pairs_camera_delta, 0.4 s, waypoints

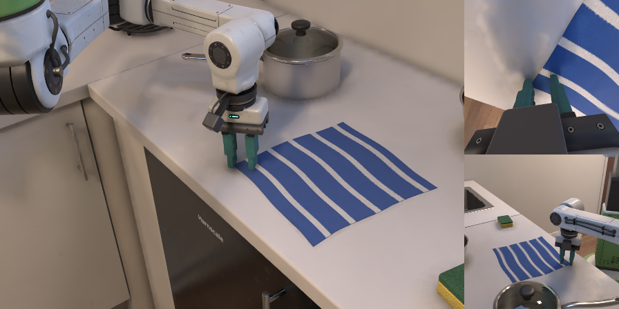R 19 10 1089, 8 82 57, 96 10 -27, 28. Camera 644, -8 -82 -57

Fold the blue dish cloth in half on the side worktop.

position x=+3 y=+5 z=+3 grip=-10
